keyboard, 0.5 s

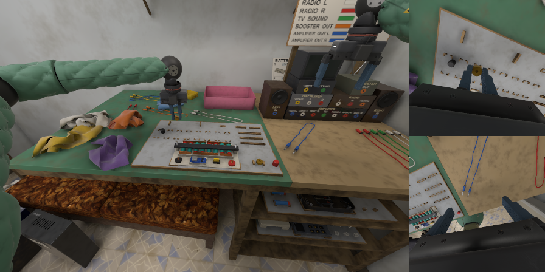R 436 144 500, 0 100 0, 98 0 -21, 110. L -130 327 626, 0 100 0, 100 0 5, 22. Base. Camera 1231, 0 57 82, 100 0 0

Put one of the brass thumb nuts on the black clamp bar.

L> d15 r7 s110 q46 x21
